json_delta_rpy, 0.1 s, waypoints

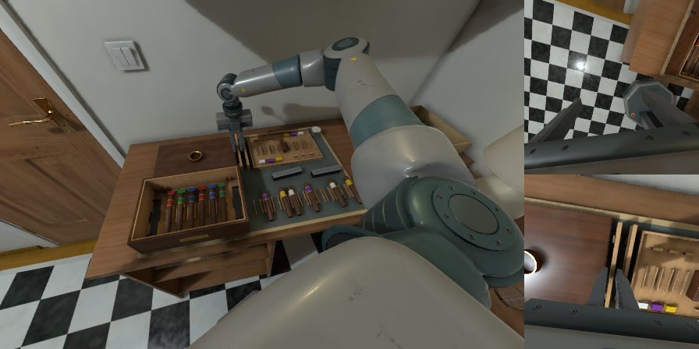R 659 -324 881, 0 0 -100, -42 -91 0, 18. L 483 375 1102, 0 0 -100, 0 -100 0, 128. Base. Head -37 50. Camera 117 -45 1434, 51 -38 -77, -60 -80 0

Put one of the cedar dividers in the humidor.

{"right": {"position": {"x": 0.1, "y": 0.1, "z": 0.8}, "rotation": {"roll": 0.0, "pitch": 0.0, "yaw": 0.2}, "grip": 0.06}, "left": {"position": {"x": 0.1, "y": 0.1, "z": -0.1}}, "base": {"forward": -0.3, "left": -0.1, "turn_left": 0.0}, "head": {"pan": 0.1, "tilt": 0.0}}
